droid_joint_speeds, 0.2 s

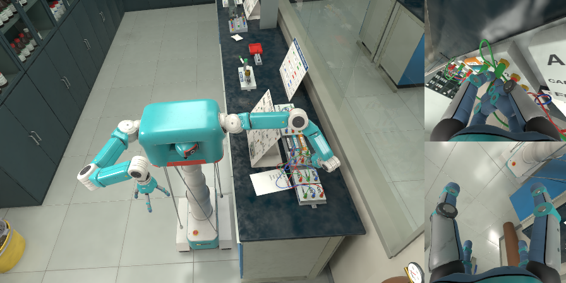R joints 86 40 -46 103 99 -115 -7, 401 -121 1175, 0 0 -100, 0 100 0, 126, tips 0 -73 123, 72 0 123, 0 72 123, -72 0 123. L joints 51 100 -112 69 -65 85 -23, 70 719 924, -71 -14 -69, 68 12 -73, 0, tips 0 -18 96, 9 0 125, 0 17 67, -6 0 125. Torso joints 501. Base. Camera 1050 222 2226, -67 -5 -74, 3 100 -8

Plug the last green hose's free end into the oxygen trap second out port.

[-0.01, 0.01, 0.01, 0.01, 0.00, 0.00, 0.00, 0.00, 0.000, 0.000, 0.000, 0.000, 0.000, 0.000, 0.000, 0.000, 0.000, 0.000, 0.000, 0.000, 0.04, 0.07, 0.02, 0.06, -0.04, 0.05, 0.03, 1.00, 0.000, 0.000, 0.000, 0.019, 0.000, 0.005, 0.000, 0.000, 0.000, -0.053, 0.000, 0.015, 0.001, 0.000, 0.000, 0.00]
